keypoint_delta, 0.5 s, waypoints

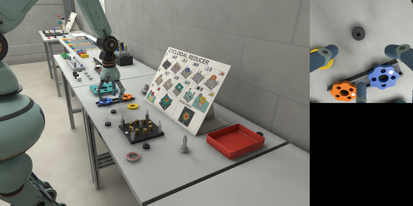R -203 437 1018, 1 100 -1, -87 1 50, 78, tips 0 -47 146, 41 24 146, -41 23 147. Base. Camera 1305, 0 42 91, 100 0 0

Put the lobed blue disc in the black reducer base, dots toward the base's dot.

R437521562502500516498499488t500500500i500500500m500500500 B500500500
